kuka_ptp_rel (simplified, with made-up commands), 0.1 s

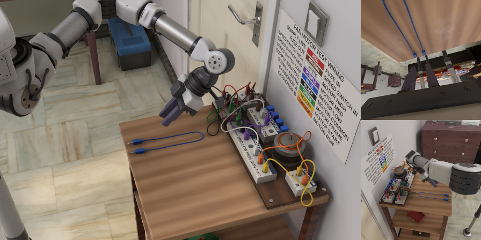R joints -28 104 103 101 49 104 133, 584 -124 929, -60 26 -76, -40 -92 0, 24. Torso joints 622. Base. Camera 80 -944 1802, 41 61 -68, 83 -56 -1

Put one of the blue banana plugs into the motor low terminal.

PTP_REL {A1 0.86, A2 -0.34, A3 2.20, A4 -0.47, A5 -0.37, A6 -1.07, A7 0.91}
SET_torso({t1 1.3})
